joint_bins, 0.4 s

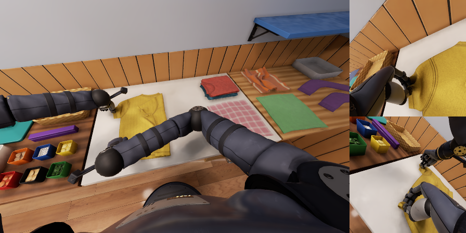R joints 62 -9 -95 105 26 -100 90, 339 182 814, 0 0 -100, 95 31 0, 0, tips 17 44 121, 23 58 124, 6 56 123, -10 41 57, -22 41 52. L joints 95 41 -120 98 49 -66 103, 604 244 814, 1 0 -100, -88 -47 -1, 0, tips 17 -45 120, 23 -58 124, 7 -56 123, -10 -41 57, -21 -41 52. Torso joints 630. Base. Head -11 53. Camera 121 -15 1333, 59 -12 -80, -20 -98 0

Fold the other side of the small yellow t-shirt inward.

128 128 129 127 128 129 127 0 128 129 128 128 127 129 128 126 128 127 129 127 128 129 127 128 128 128 129 128 127 129 0 128 127 128 128 130 127 127 130 127 128 127 127 128 127 127 128 128 128 128 128 128
